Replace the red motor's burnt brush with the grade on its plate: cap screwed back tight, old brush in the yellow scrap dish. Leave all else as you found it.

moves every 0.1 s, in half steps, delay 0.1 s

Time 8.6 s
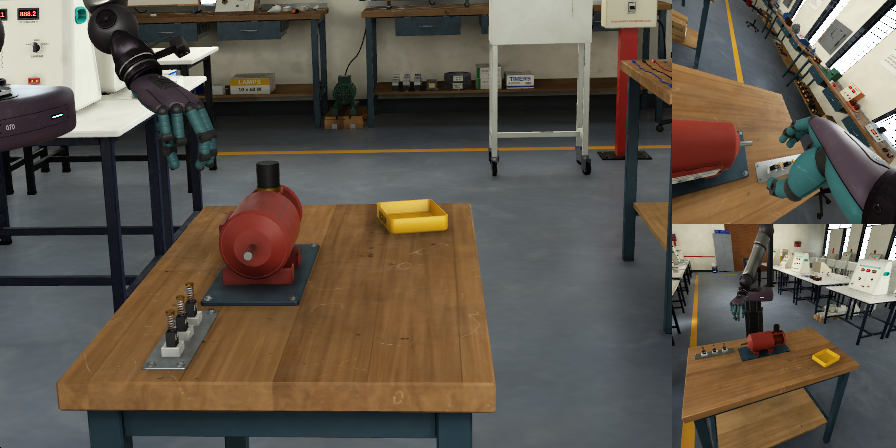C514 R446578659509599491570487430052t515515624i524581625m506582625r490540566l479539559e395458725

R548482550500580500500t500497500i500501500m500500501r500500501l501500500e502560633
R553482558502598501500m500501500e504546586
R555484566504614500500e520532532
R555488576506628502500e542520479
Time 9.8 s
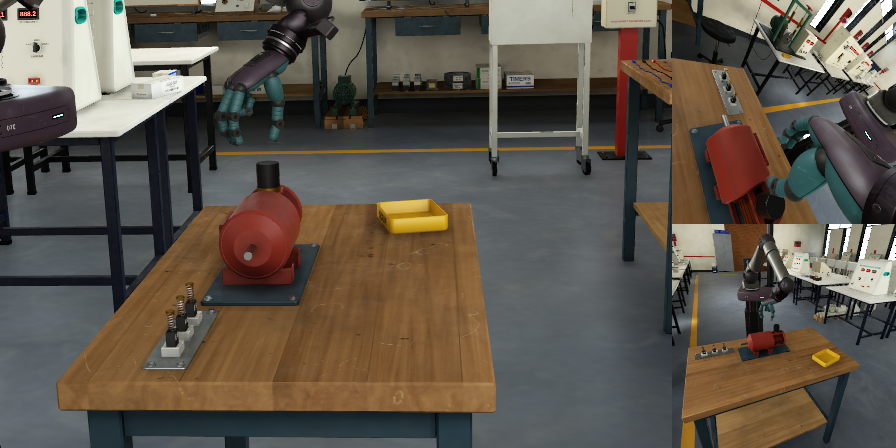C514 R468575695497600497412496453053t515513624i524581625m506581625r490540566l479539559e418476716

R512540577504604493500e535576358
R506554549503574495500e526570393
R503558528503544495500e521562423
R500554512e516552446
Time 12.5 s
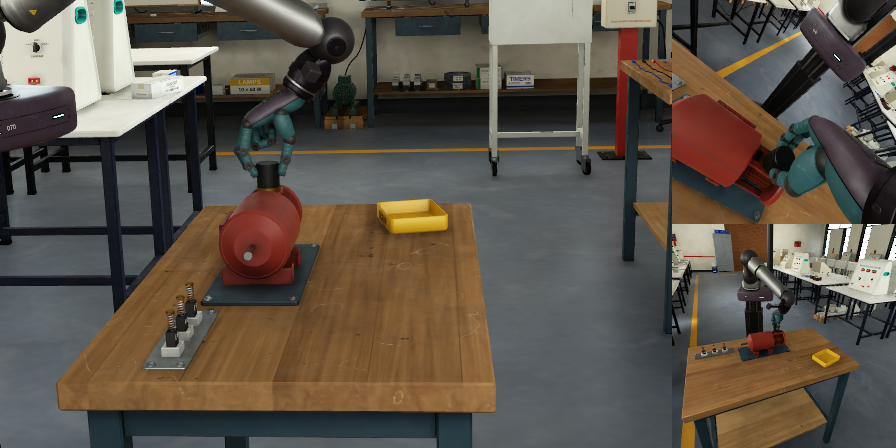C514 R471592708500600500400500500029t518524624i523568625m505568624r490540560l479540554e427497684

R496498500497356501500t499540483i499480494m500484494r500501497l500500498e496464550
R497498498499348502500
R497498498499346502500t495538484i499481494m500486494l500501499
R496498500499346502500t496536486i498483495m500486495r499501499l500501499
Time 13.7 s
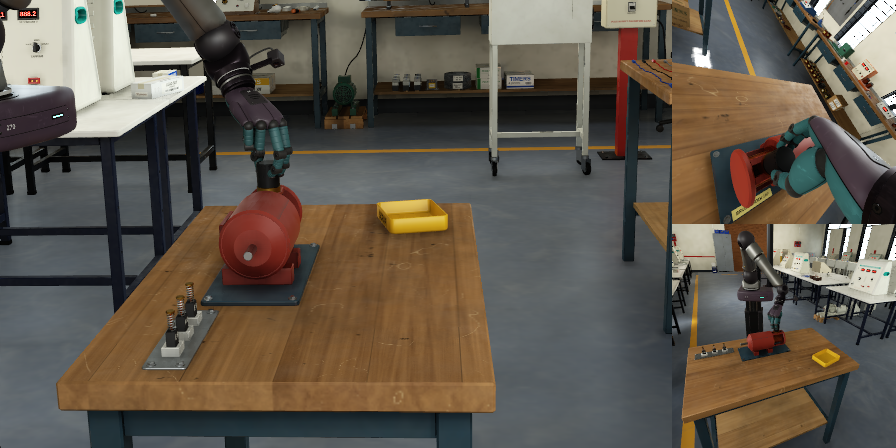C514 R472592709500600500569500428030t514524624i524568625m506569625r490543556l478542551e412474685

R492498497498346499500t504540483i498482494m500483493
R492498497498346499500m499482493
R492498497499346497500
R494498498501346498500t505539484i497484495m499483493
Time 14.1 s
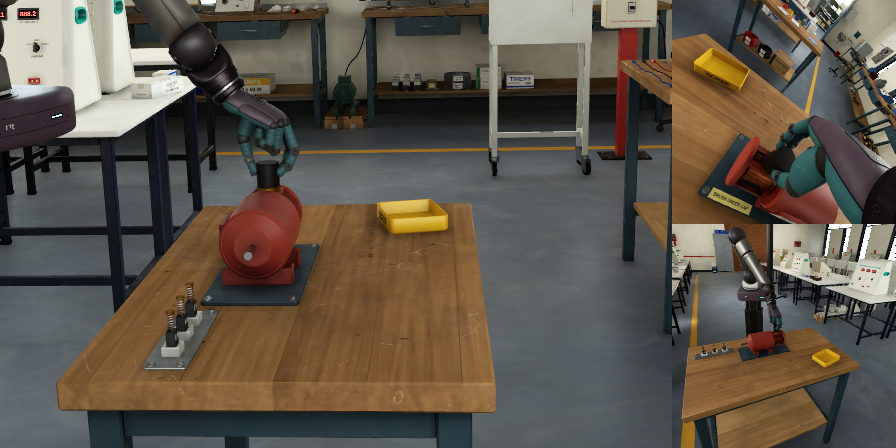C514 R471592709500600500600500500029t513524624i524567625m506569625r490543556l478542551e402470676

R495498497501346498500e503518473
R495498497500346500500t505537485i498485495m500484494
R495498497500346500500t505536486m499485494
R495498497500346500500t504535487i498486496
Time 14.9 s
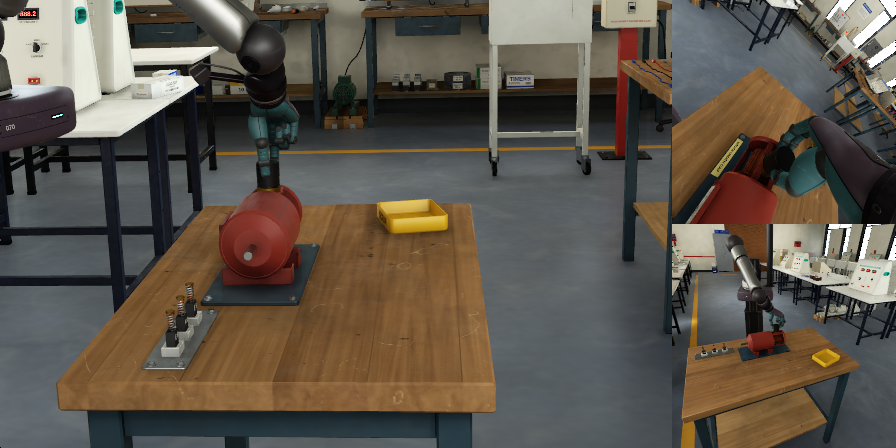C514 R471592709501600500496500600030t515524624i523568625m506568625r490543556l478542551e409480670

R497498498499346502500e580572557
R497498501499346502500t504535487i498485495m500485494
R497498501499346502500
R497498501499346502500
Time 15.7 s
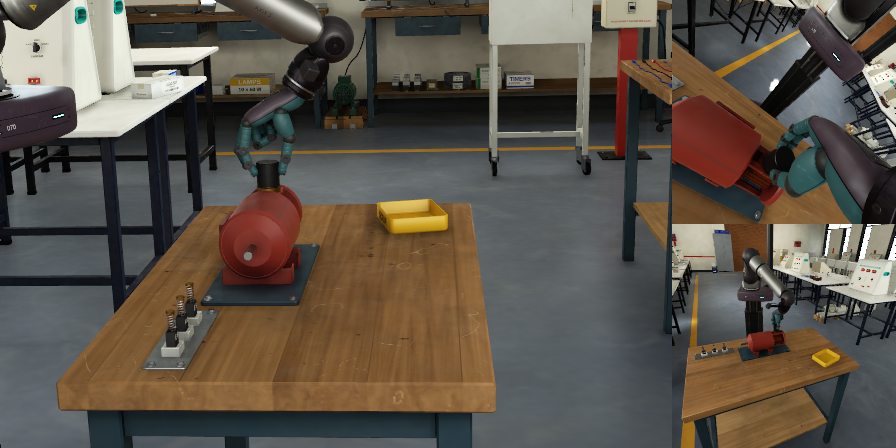C514 R471592708501600500400501502030t516524624i523568625m507568624r490543556l478542551e427495687

R494498501500488500500
hold
hold
hold
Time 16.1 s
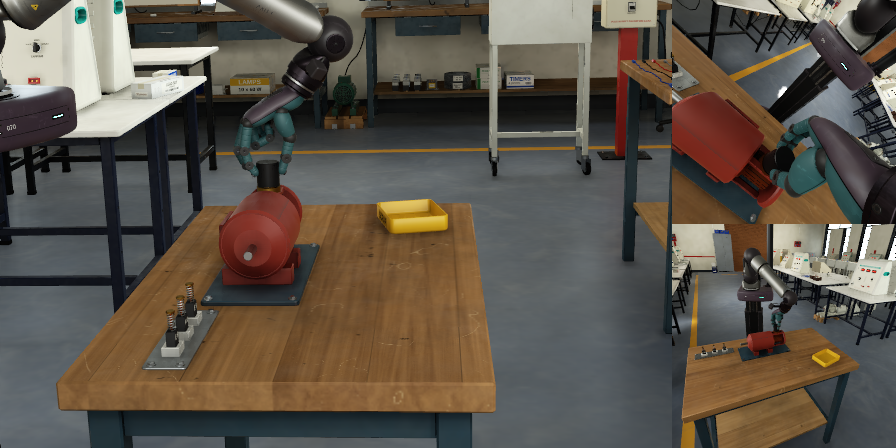C514 R471592708501600500400501494030t516524624i523568625m507568624r490543556l478542551e427495689

R494498501502498501500t502528491i499488497m499489496
R494498501502496501500t500510498i500496499m500496499
R494498501502498501500t500499500i500501500m500501500
R496498500500508500500t500497500i499503500m500503500
R496500500500546500500t500496500i499505500m500505500
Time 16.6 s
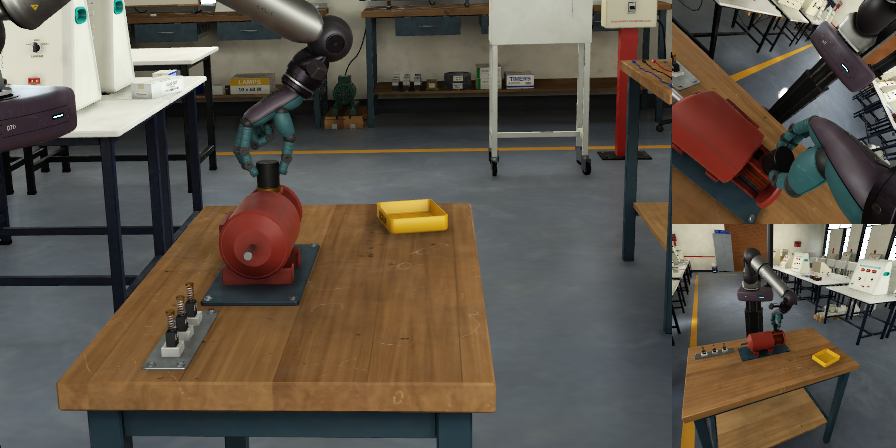C514 R471592708500600500400500493032t517522624i524568625m507569625r490543556l478542551e427495689

R497500498500590500500t499494499i500509500m500508500r500498504l500498504
R497498498500626500500t498495500i500506501m500505501r500499504l500499503
R497498498500642500500t498498500i501503500r500498507l501498506
R498496499502650501500m500501500r500500504l500500503
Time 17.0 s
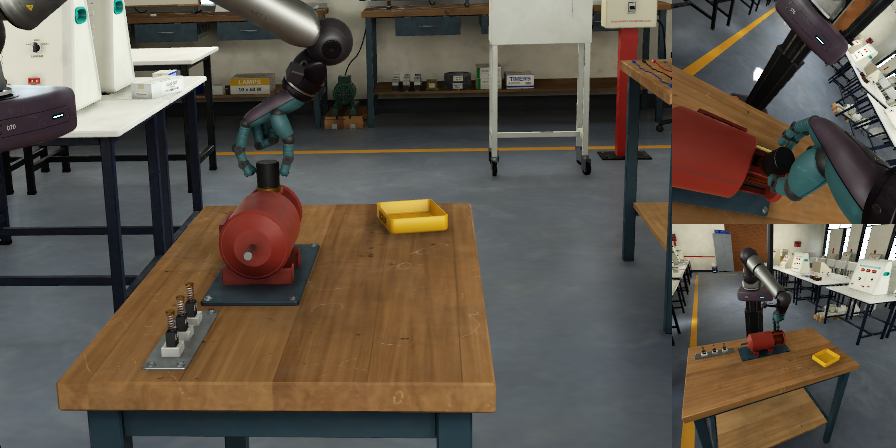C514 R471592709500600500407501536047t516515624i523577626m507576625r490542559l478541554e426495684

R498496499502652501500t500502500r500500503l500500503e440450435
R498496499502652501500r500500502l500500502
R498496499502652501500r500500502
R497498498501654498500
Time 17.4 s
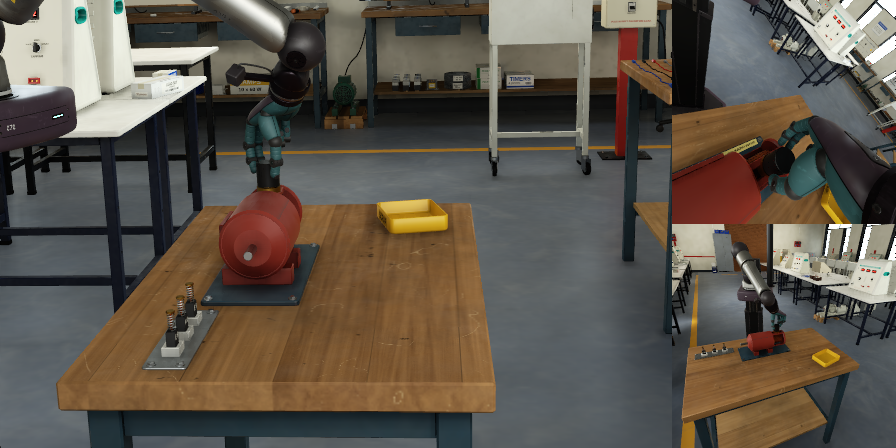C514 R471592709500600499460500592045t515516624i524576625m507577625r490541564l478540558e418488674

R498496496501654498500r500500502l501500501
R498498496501654498500r500499501
R498498496501654498500r500499501
R498498496500652500500l500499501
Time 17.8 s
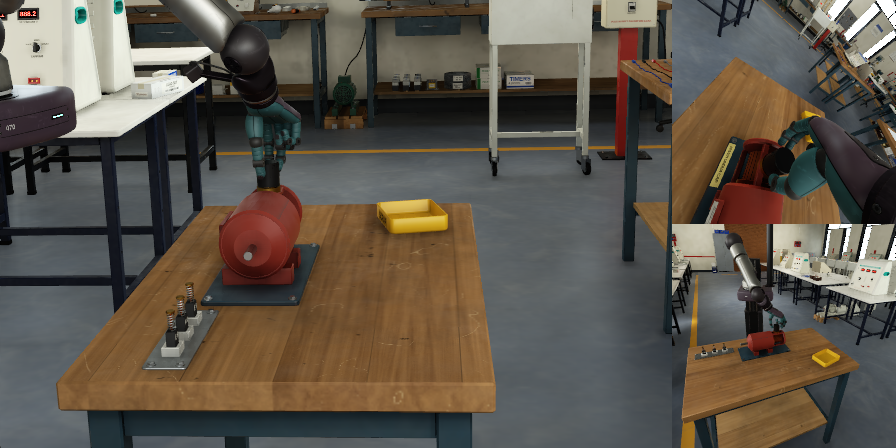C514 R471592709500600500539500592045t515517624i524576625m507577625r490541566l479540559e406477669

R494498494500652500500
R493498496498652499500e480474516
R492500495497652501500e504488524
R492500495497652501500
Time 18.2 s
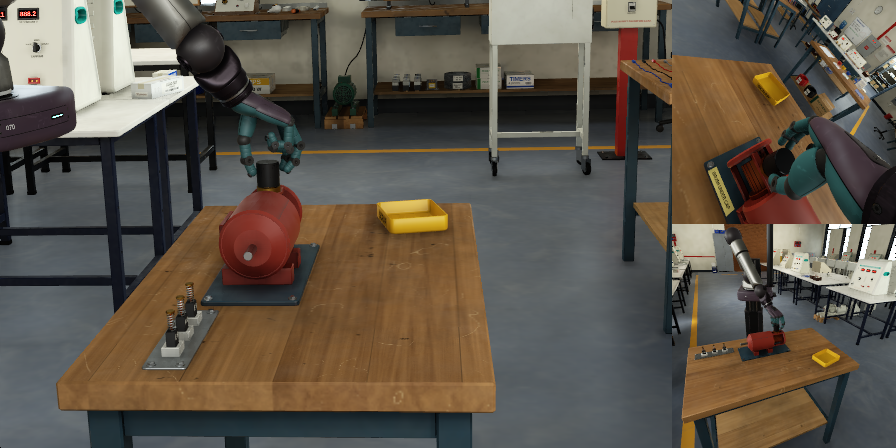C514 R472591709500600501593499536045t515517624i524576625m507577625r490540566l478539560e399470671

R492500495499652502500
R491500496497652501500
R491498499497652501500
R491498499497652501500e573538571
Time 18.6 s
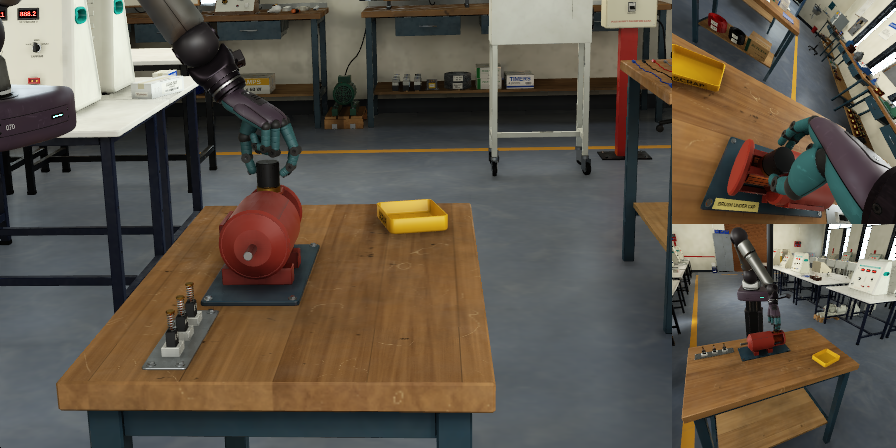C514 R472592708500600502590500457045t515517624i524576625m507577625r490540566l478539560e404470678

R492498502497652501500
R492498502498652503500
R491498503498652503500
R491498503498652503500
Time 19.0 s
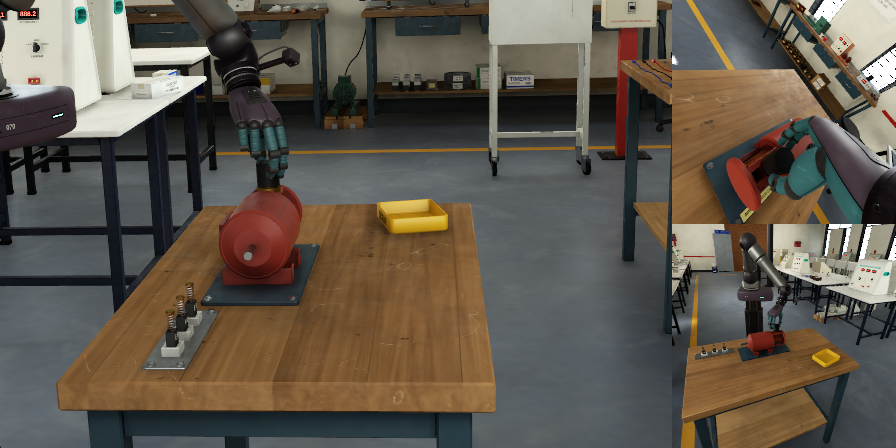C514 R472592708501600501532500405045t515517624i524577625m507577625r490540566l478539560e415476688

R492500505499652502500
R495500504499652502500
R496498502501652503500
R497498501502650501500
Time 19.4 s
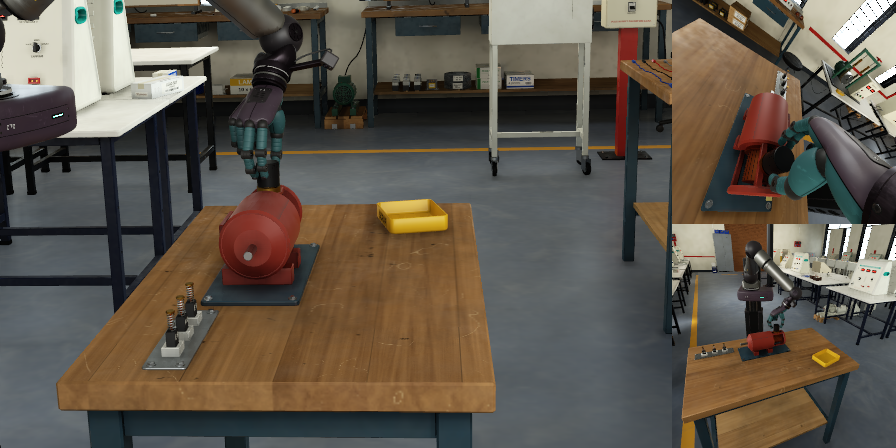C514 R471592708501600500453500412045t515517624i524577625m507577625r490540566l478539560e423486692

R497498501502650501500
R497498501500650500500
R498498499502644501500e502552427
R498498499502606501500e497542431
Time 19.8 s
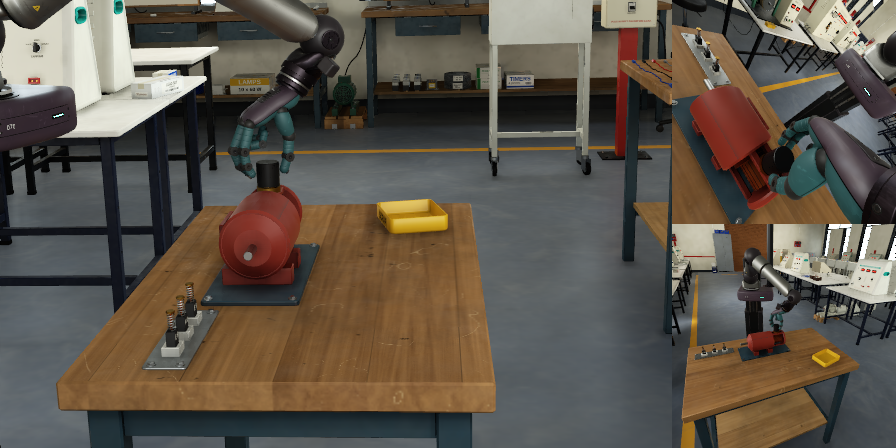C514 R471592709501600500404500472045t515517624i524577625m507577625r490540566l478539560e427495689

R497498498502562501500
hold
R497498501
hold
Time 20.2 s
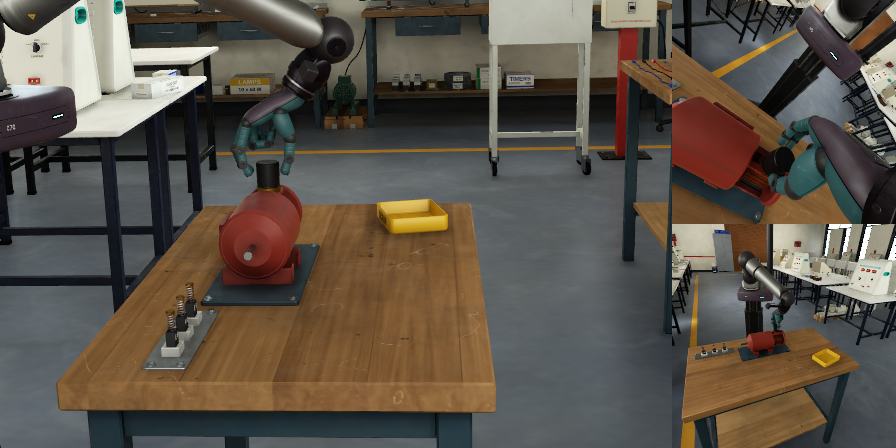C514 R471592709500600500400500508045t515517624i524577625m507577625r490540566l478539560e427499681

R498498499500502500500
R497498498
hold
Rt500506500i500495500m500495500
R497498498500496500500t500512500i500489500m500489500
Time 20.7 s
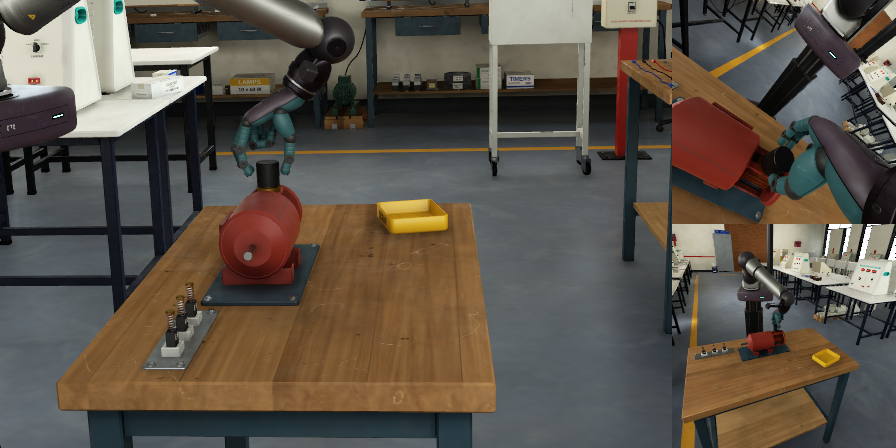C514 R471592709500600500400500509045t515517624i524577625m507577625r490540566l478539560e427500680

Rt500504500i499499500m500499500
Rt501516497i499495499m499495498r500500498l501501498
R496500500500502500500t503531489i498489496m499489495r500500497l501500497
Rt505542481i498481494m499482493r500500497l501500497
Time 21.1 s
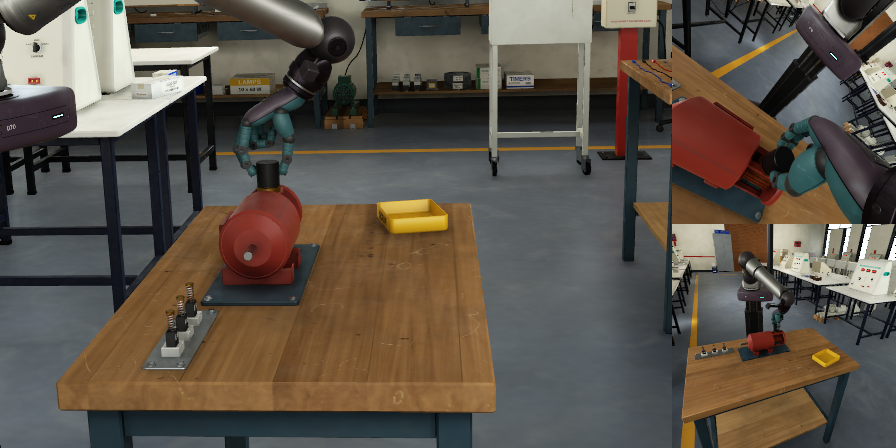C514 R471591708500600500400500508035t515522624i523571625m506571625r490540566l479539559e427500680

R493498500500496500500t505540482r500500497l500500497
R493498500500456500500t505542481i498479494m500481493r500500497
R493498500500412500500r500500497l501501498
R493498500500374500500r500500497l501501498
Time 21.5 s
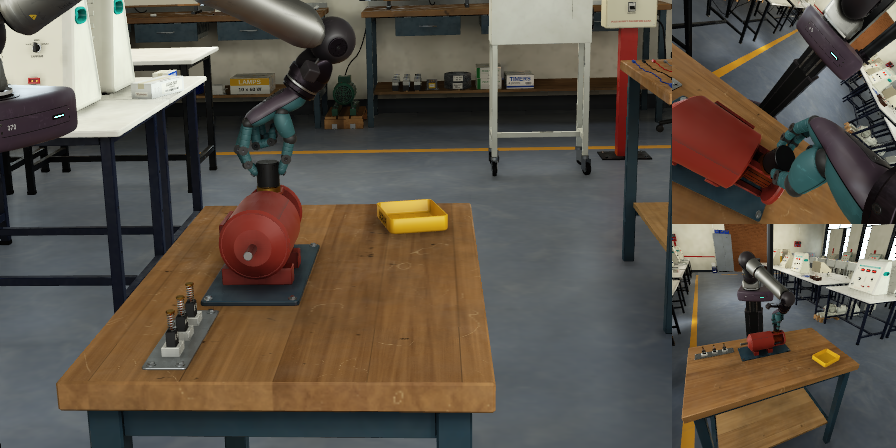C514 R471592708500600500400500505029t515525624i524568624m506569624r490540562l479539556e427500681

R496498500500356500500t504542481i497482494m499483493l500501498
R496498500499350502500t504538484i497484495m499485494r500501497l500500498
R496498500499348502500t503535487i497486496m499487496l500500498
R496498500497346501500t503532488i497487496m500488496l500501498
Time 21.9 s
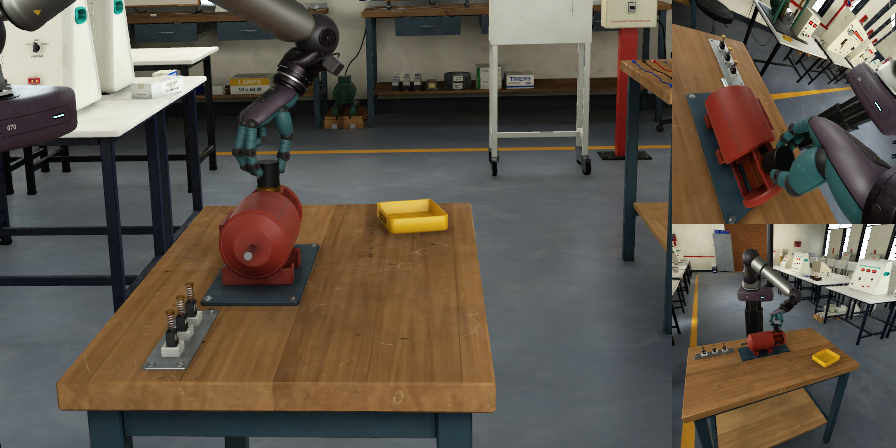C514 R471592708501600500419501441029t515524624i524568625m506568624r490540559l479540553e427495687

R496498500498346499500t502531489i498487496r499501499
R496498500500346500500t502530490m500489496
R496498500499346502500r500501499
R496498500499346502500t502531489m500488496r500502499
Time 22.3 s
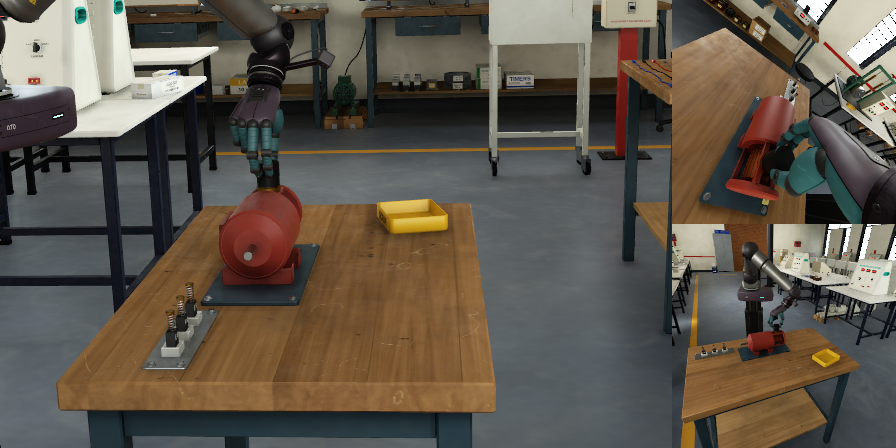C514 R471591708501600500476500403029t516524624i524568625m506568624r490541557l478541551e422486687

R496498500498344499500
R496498500498344499500t503535486i498485495m500486494
R494498501500346500500t503538484i497483495m500485494
R494498501500346500500t504539484m500484494e421470423
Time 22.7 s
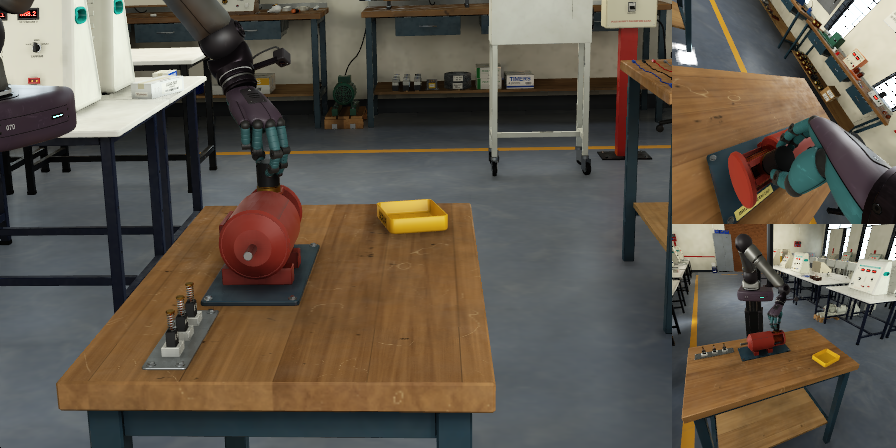C514 R471591708500600500562500422029t515524624i524568625m505568624r490543556l478541551e412477680

R493498500500346500500t504540483i497482494
R493498500501348498500i498482494
R494498498501350498500t503537484i498483494m500485494
R496498500499352497500t503536485i498484495
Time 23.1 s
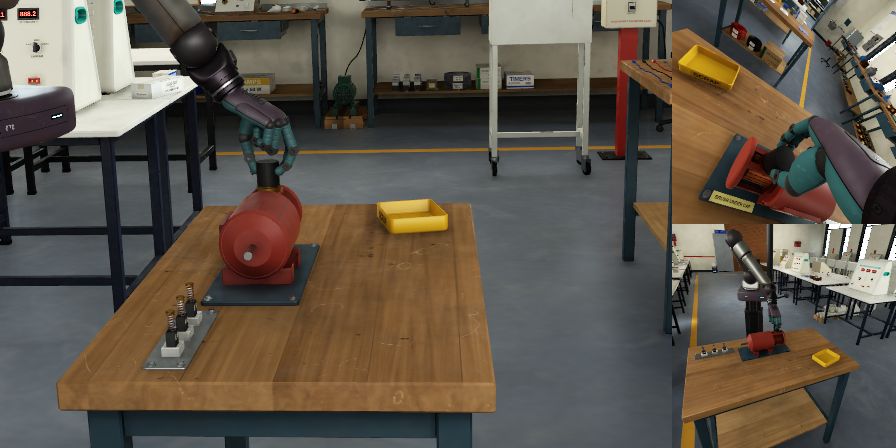C514 R471591709499600500599501490029t515524624i523568625m505568624r490543556l478541551e401473670

R496498500499352497500t503535486m500486494
R496496500501350498500
R496498500500348500500t503535487m501486495
R494498498500346500500i498485496
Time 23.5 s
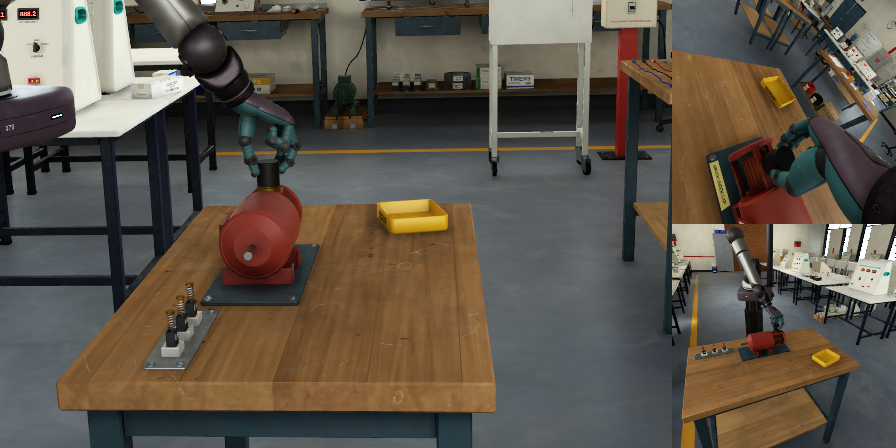C514 R471591709501600500578500562029t515524624i523568625m505568624r490543556l478541551e400470674

R494498498499346502500t503534487m500487496e569560507
R494498498499346502500
R494498498499346502500t502533488i498486496
R494498498499346502500
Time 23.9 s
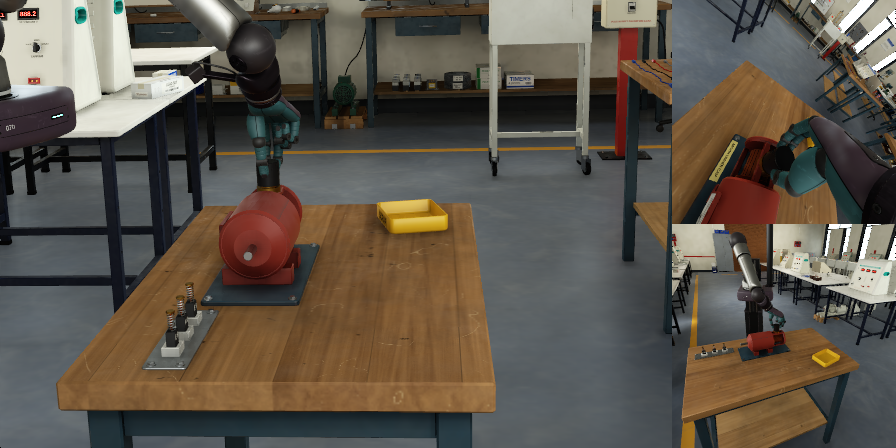C514 R471591708501600500509500600029t515524624i523568625m506568624r490543556l478541551e410477675

R496498500499346502500t502531489m501488495e574572551
R496498500499348502500i499487496
R496498500499348502500
R496498500499348502500
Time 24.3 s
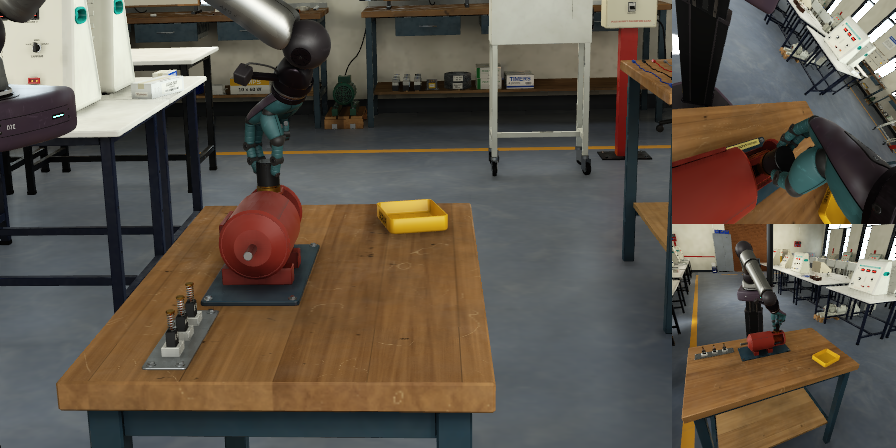C514 R471591708501600500442500582030t515524624i523568625m506569624r490543556l478541551e421488681

R496498500498350503500
R496498500498382503500
R496498500498426503500t504532488i498487496
R496498500499464502500
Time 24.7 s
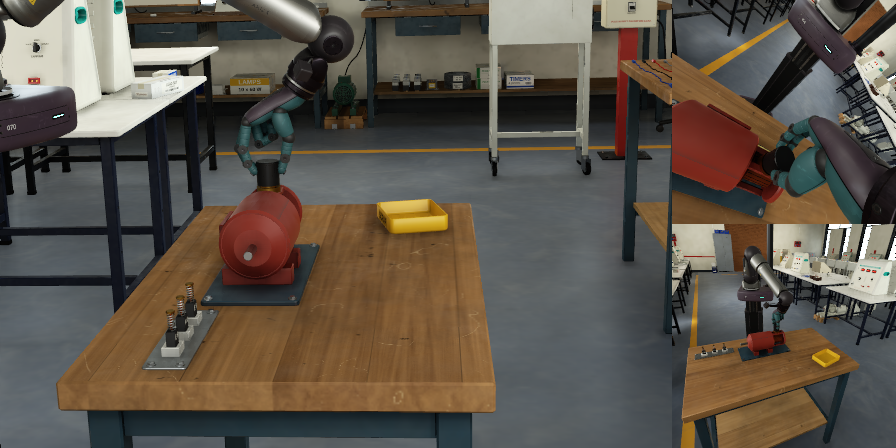C514 R471591708501600500400501509029t514524624i524568625m507569624r490543556l478541551e427493691

Rt504535487i497485496m499486495
Rt504537485i497484495
Rm499485494
Rt503532489i498486496m500487496
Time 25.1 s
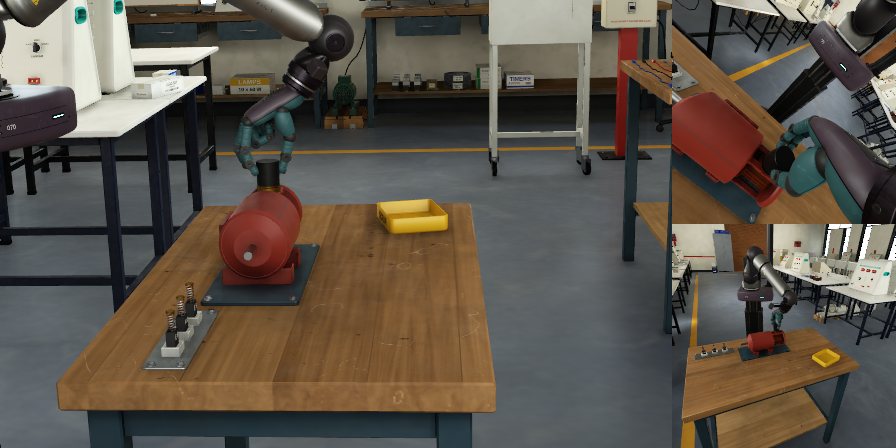C514 R471591708500600500400500494029t515524624i524568625m506568624r490543556l478541551e427493693

R493498500500498500500t501514497i499494499m500495499
R493498500500496500500t500499500i500501500m500501500
Rt500497500i500503500m500503500
R496500500500504500500t500496500i500505500m500505500
R497500501500538500500t500494499i500509500m500509500r500498503l500500502
